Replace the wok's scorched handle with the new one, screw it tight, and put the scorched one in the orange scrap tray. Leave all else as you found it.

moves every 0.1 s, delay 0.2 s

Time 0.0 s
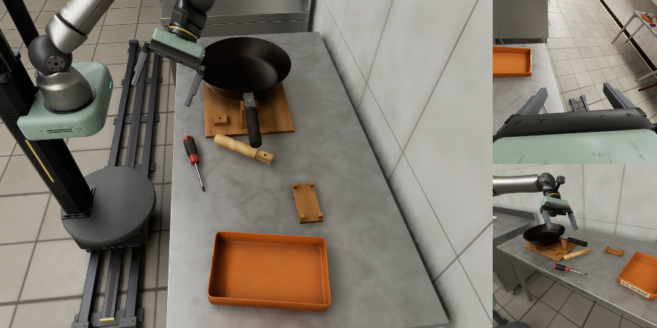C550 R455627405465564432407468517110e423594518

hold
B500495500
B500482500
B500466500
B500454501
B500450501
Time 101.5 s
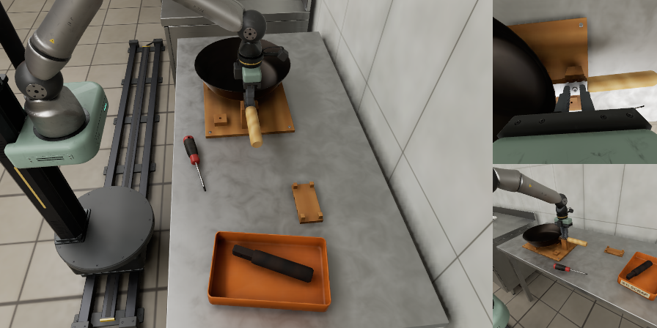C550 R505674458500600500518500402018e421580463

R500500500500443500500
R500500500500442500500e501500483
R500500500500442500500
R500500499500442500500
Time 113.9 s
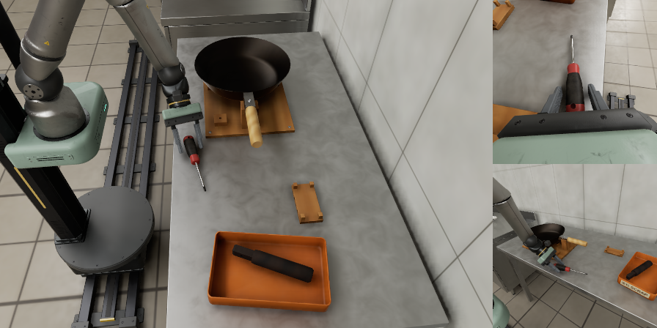C550 R462698429524571434406500466050e413574457

R500500500500500500460
R500500500500500500490
R500500500500500500490
R500500500500500500490
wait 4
R501488500
R502475502501501499500
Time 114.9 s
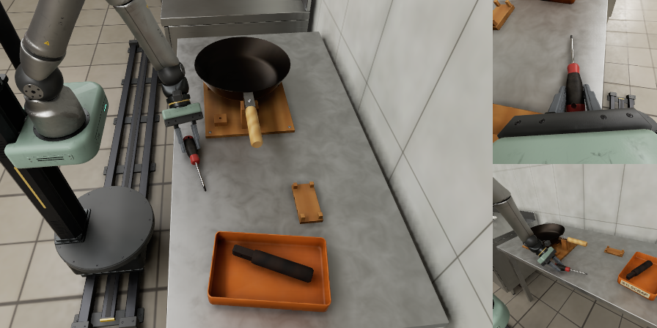C550 R462698429524571434406500466033e413574457

R503468506505502498500
R507464511509502497500
R512456517514504495500
R517448521519506494500
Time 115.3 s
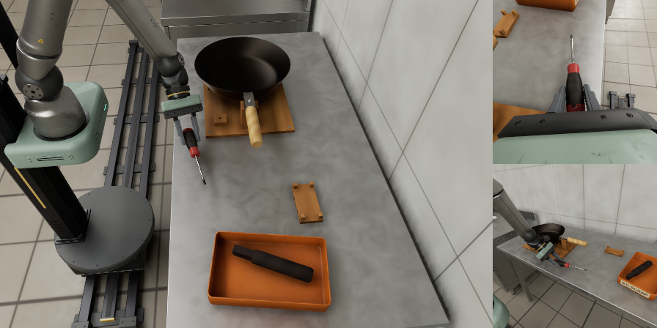C550 R463687431524574437405504468033e400566455

R519444522522507494500
R520443521523507494500
R522443520525508495500
R524443520527510495500
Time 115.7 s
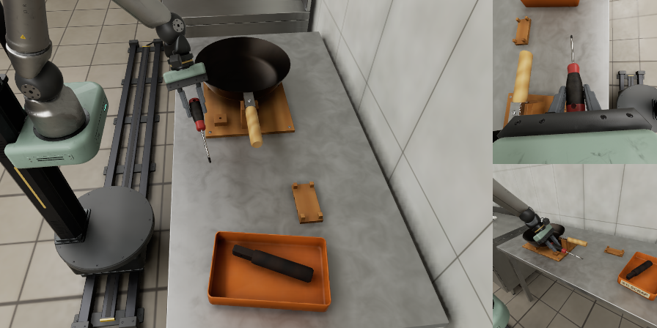C550 R471664440527587459404520481033e381559453

R526446519529511496500
R529450519531511497500
R535457519535512499500
R540464520539514502500
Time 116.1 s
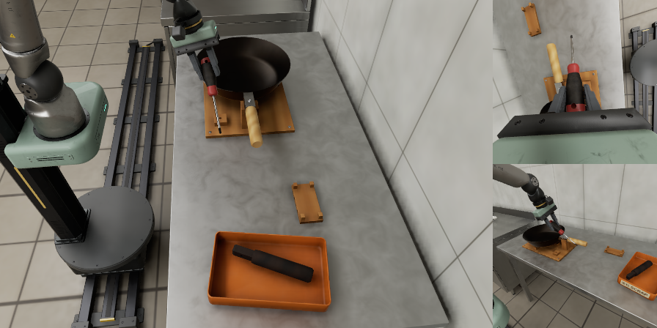C550 R482639449530595494405530507033e378559451

R543475518542514504500
R542486515540513505500
R530501508529509505500e532515476
R516514504516505503500e519510483
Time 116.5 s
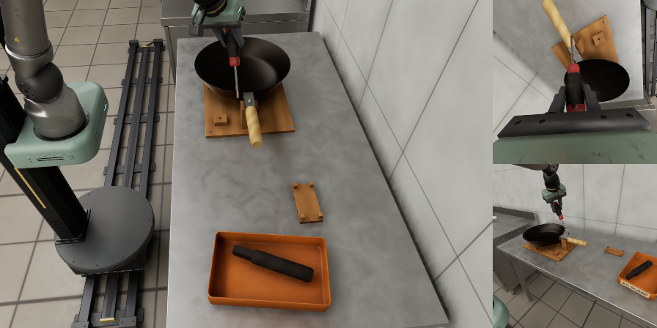C550 R499624457531585543409513539033e394564442

R506519502507503502500
R502519502
R500514500
R500507499
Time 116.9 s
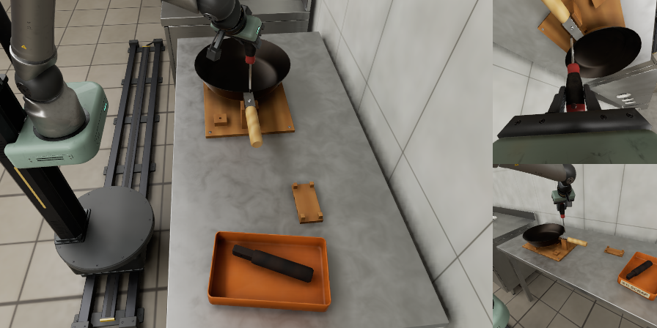C550 R506629459531575559412500547033e400567437

hold
hold
hold
hold
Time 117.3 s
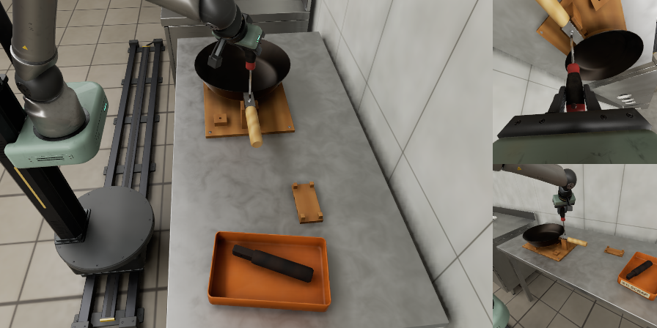C550 R506632459531575558412500547033e400568437

R499502500
R499504501501500500500
R500505501
R500505500
R500505499
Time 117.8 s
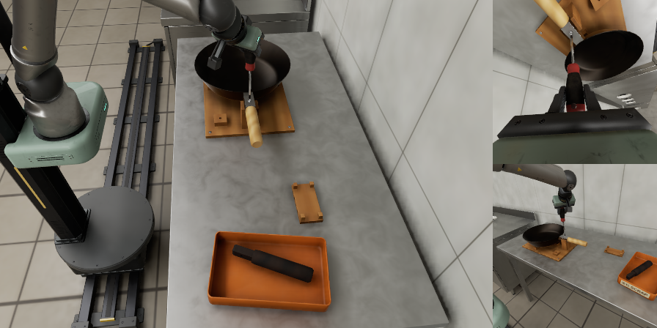C550 R506633459531574559412499547033e401568436

R500504499500501500500
R500504500500508500500
R500506500500514500500
R500506500500516500500
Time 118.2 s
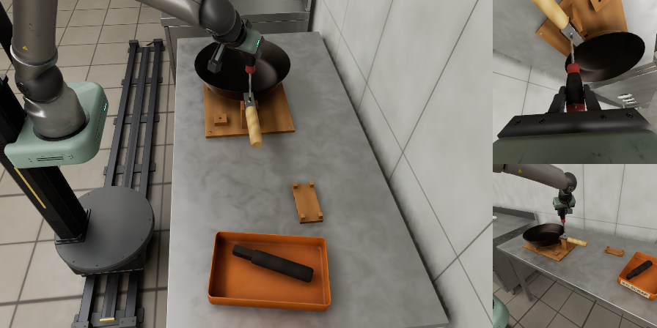C550 R506635459533574558413499549033e401568436

R501506500500517501500
R501506500499518502500
R501505500499518502500
R501506500500517501500
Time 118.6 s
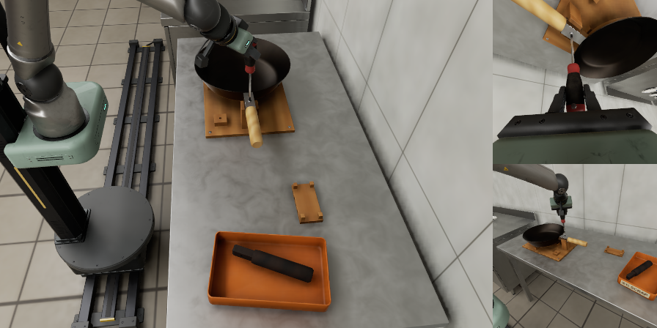C550 R506635459547574548428500570033e394564440

R500506500500517501500
R500506500500517502500
R501505500500517502500
R500505500500517502500
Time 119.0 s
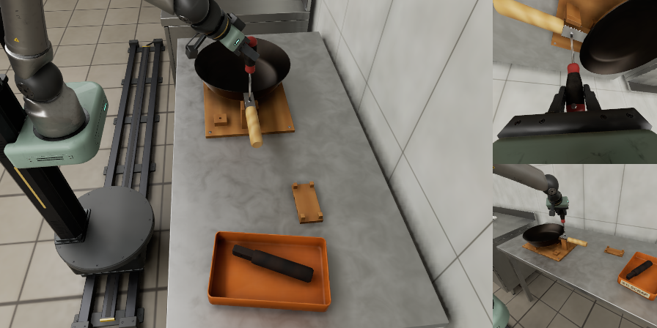C550 R506635458558574534449500586033e388561445

R500505500500517501500
R500506499500517501500
R500506499501517502500
R500506499501518502500
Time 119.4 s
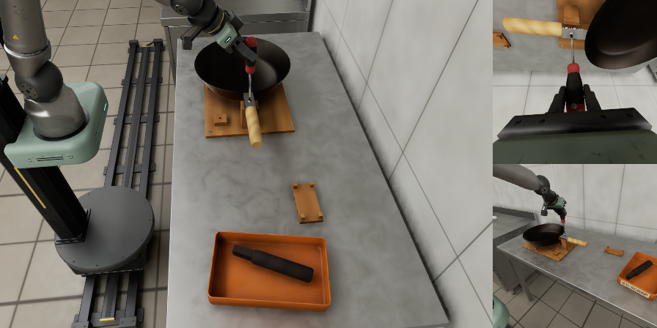C550 R506635458565574518473501596033e384560450

R500506500500518501500
R500507500500518501500
R500507499501518502500
R500506499502518501500
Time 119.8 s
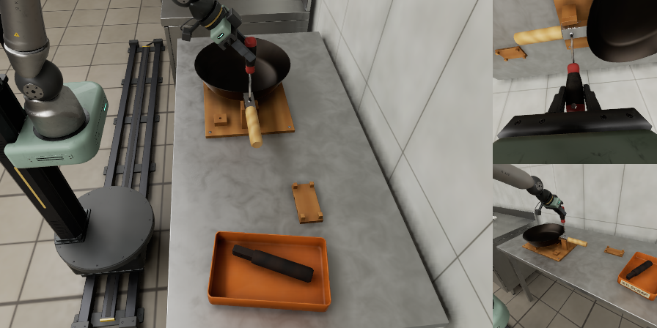C550 R507635458568574498502501600033e382560456

R500506499501518501500
R500506500501512501500
hold
R500506499501498501500
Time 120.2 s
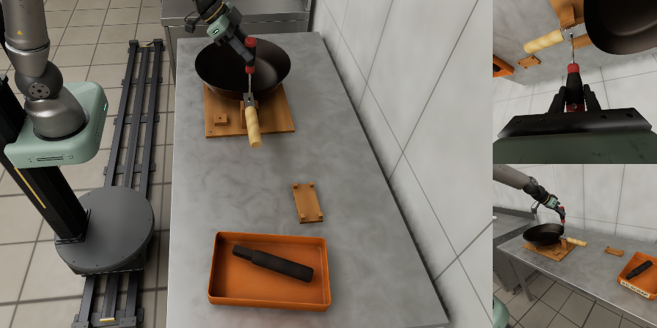C550 R506635458566574485522501598033e383560460

R501505500501493501500
R501505500501492501500
R501505501500492501500
R500505501500495501500
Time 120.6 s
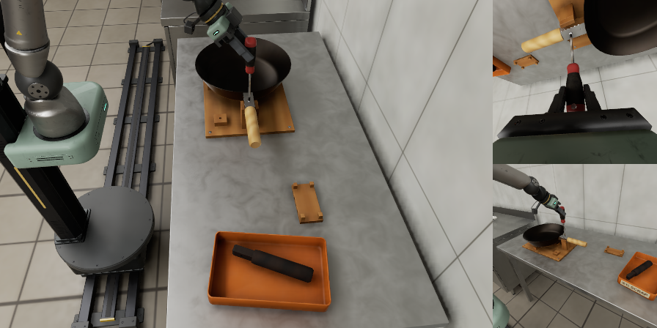C550 R506635457567574490516499599033e383560458

R500505501500498501500
hold
hold
R500505500500501501500
R500506500500507501500
